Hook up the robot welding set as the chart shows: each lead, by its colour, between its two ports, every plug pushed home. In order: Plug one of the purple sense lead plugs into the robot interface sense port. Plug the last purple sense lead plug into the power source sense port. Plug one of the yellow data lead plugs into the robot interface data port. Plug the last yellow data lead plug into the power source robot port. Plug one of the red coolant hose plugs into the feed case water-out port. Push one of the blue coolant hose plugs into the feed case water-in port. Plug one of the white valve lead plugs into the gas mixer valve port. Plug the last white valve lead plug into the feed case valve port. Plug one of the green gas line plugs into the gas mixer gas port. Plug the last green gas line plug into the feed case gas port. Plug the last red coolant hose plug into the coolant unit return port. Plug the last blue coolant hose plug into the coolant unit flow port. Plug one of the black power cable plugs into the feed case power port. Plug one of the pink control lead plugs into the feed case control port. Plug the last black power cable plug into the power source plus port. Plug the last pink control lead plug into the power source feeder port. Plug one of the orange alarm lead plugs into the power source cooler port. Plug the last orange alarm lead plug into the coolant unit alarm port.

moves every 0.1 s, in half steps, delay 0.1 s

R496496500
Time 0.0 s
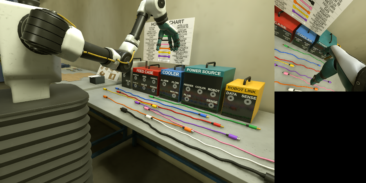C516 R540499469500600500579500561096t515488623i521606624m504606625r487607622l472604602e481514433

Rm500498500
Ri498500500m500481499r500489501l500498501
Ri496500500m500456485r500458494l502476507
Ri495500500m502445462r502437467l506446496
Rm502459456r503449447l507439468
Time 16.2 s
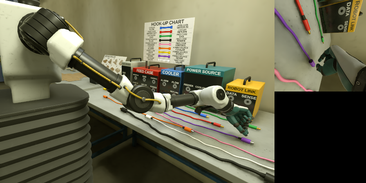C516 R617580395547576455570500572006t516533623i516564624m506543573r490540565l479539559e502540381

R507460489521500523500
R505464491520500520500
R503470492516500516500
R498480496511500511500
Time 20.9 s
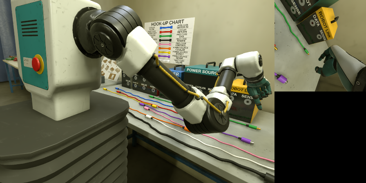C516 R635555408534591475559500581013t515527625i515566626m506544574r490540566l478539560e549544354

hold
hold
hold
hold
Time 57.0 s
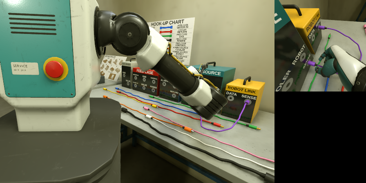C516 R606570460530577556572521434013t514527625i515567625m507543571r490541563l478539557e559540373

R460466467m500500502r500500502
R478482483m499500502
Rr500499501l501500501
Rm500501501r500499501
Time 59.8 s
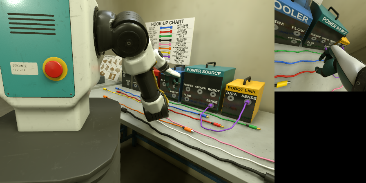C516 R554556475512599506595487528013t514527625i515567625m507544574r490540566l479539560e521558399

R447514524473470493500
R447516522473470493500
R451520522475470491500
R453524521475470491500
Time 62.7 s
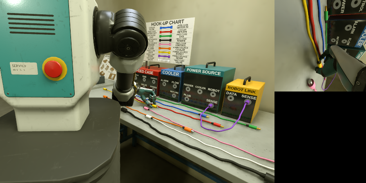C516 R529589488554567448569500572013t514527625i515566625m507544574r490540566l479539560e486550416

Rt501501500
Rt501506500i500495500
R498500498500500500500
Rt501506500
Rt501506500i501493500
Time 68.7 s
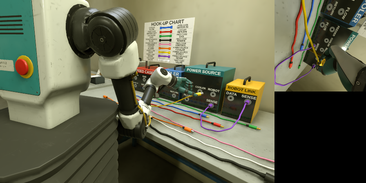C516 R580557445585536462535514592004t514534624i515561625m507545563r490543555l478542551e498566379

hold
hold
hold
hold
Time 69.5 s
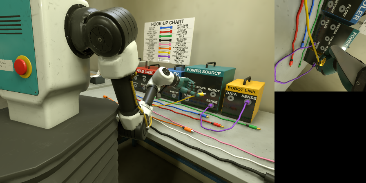C516 R582556444586536464533515593004t514534624i516561625m507545563r490543555l478542551e500566377

R543480479493464507500
R547480479493462509500t502520493i503481493
R549486480493460509500t502518494i502483494
R549490482493460511500t503519493i503481493
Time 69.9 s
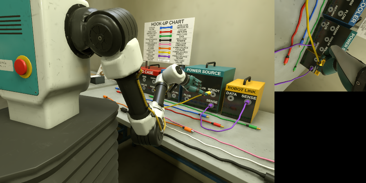C516 R590553441590539482511520597004t514534624i516561625m507545563r490543555l478542551e513566367

R550496486493462511500t503523491i504478491
R552500488490462513500t504526489i505475489
R551504492490462513500t504529487i506471487
R551508494488462515500t504532485i506468484
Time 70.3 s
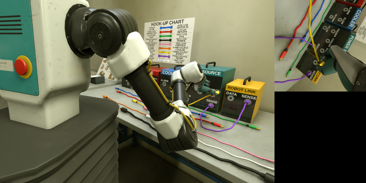C516 R600553439590544503485526595003t514535624i515561625m507545563r490543555l478542551e534557351

R550510500488462515500t505535483i507465482
R550512504488462515500
R549514508486462514500
R549516512486464514500
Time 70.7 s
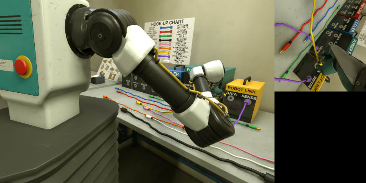C516 R610556439582553520459531586003t514535624i516561625m507545563r490543555l478542551e548544343

R546518518486466512500
R542518523489470511500
R530514522491478507500
R518510518493484505500
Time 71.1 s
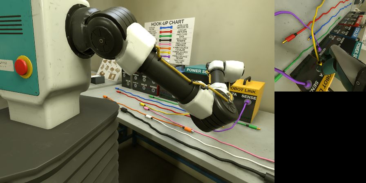C516 R619560443572562532439534571003t514535624i516561625m507545563r490543555l478542551e553538352

R507504509t505532485i506468484
Rt503524490i504475489m500500499l500500499
Rt502516495i502483494
hold
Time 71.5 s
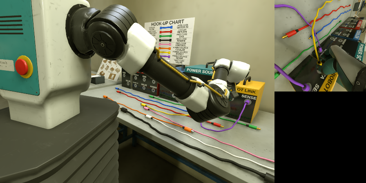C516 R622563446568565535433534566003t514535624i516561625m507545563r490543555l478542551e552537359

Ri502483494l501500500
Rt502518494
hold
R502496502500502500500
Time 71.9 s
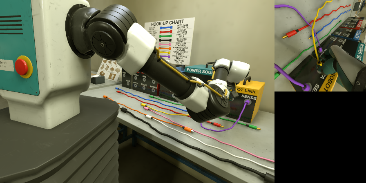C516 R622562446568565535433534566004t515534624i515561626m507545562r490543555l478542550e552537359

R507496507500504500500
R515498512500508500500
R518498516502510498500
R518498516502508498500
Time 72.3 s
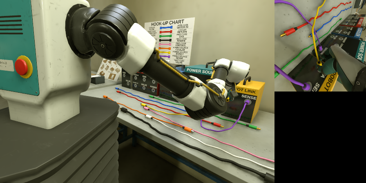C516 R625563447569565533435534568004t515534624i515561626m507545562r490543555l478542550e552537363

R514496516
R511494511500502500500
R507494507t502519493i503482493m500500501l500500501
R505496505t503522491i504478491
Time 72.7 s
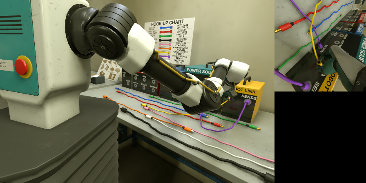C516 R627563450570565531437534570004t515535624i515561626m507545562r490543555l478542550e551535369

Rt503526489i505474489
R504494502t503529487i506471487
Rt503532485i506468484
Rt503535483i507465482
R506492503
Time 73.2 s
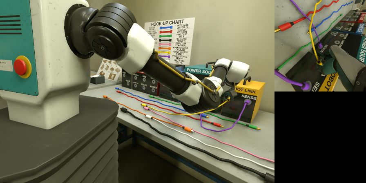C516 R627563450570565531437534570003t516535624i516561625m507545563r490543555l478542551e551535370

R508490503
R511488505
R517488510
R521488513
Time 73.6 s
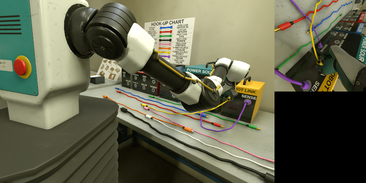C516 R628563450569565531437534570002t516536624i516561625m507545563r490543555l478542551e551534371

R521490511
R517492508
R517490510
hold
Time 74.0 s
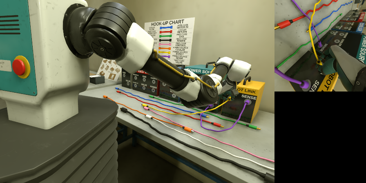C516 R629563451569566531437534570002t516536624i517561626m507545563r490543555l478542551e551532374

hold
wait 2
R511492505
R506492503
R500494498
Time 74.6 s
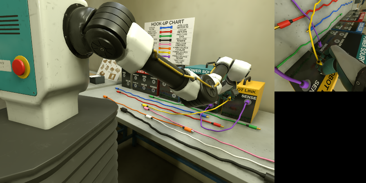C516 R629563451569566531437534570002t516536624i517562626m507545563r490543555l478542551e551532374

R495494495
R489496491
R485496490t505534483
Rt506531485i506468484
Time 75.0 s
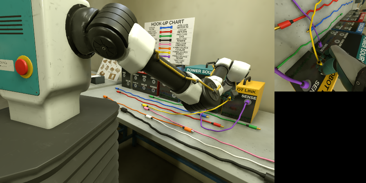C516 R629563451570564531437534570002t514536624i516561626m507545563r490543555l478542551e551534370

Rt506533484i506466483
R489494493t507534483i507465482
hold
hold
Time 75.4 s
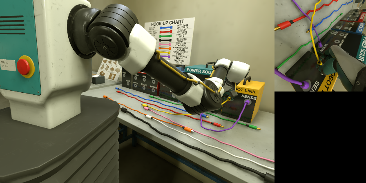C516 R628563450570564531438534571002t513536624i516562626m507545563r490543555l478542551e551535369

R504492502
R515490510
R518488514
R518488514
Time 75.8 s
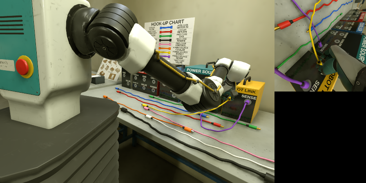C516 R629563451569565531437534570002t515536624i516562626m507545563r490543555l478542551e551534371

R519492512
R517494508t502526489i504472488
R506496503t500509497i501490497
R494498497t500499500i500501500
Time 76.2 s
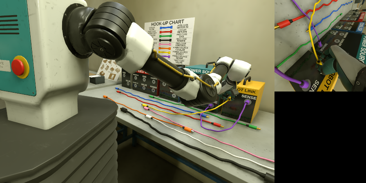C516 R629562451569566531437534570002t517537624i517562626m507545563r490543555l478542551e551532375

R492498497t500497500i500503500
R492498497t500495500i500504500
R492496497t499492500i499505499m500499505r500498504l501498504
R491492495i499502499m500498507r500499503l500499503
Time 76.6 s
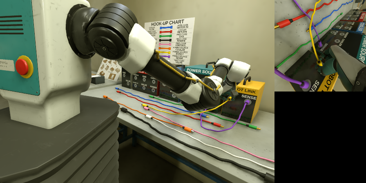C516 R629563451570564531437534570008t517533624i517565626m507545563r490543555l478542551e551534372

R491486495t499496500i499500499m499498507r500498506l501498506
R487482492t499500500i499499500m499500506r500499503l500500503
R481470492500502500500m499500504l500500503
R475456487500506500500m500500502r500500502l500500502
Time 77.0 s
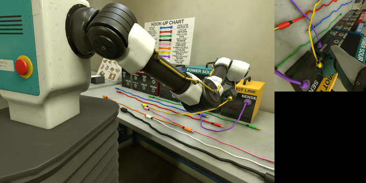C516 R628561450570564531438534570013t515527624i516567625m506543571r490541561l478540556e551535370

R470442480500516500500i500499500m500500502
R465436470500522500500r500500502
R464434464500528500500r500500502l501500501
R466436462500528500500r500500502
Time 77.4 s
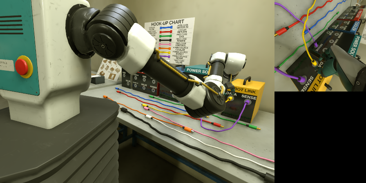C516 R623552447572564525444534576013t515528624i515567625m506543574r490541563l478540558e552536363

R473448469500524500500r500500502
R482462478500518500500
R489480491r500499501
hold
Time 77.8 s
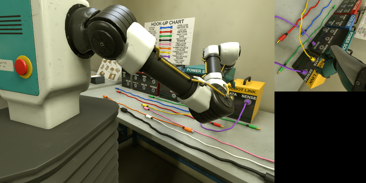C516 R618543440576564513457534584013t515528624i515567625m506543574r490541565l479540559e553536357

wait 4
R498496498
hold
R498496496
hold
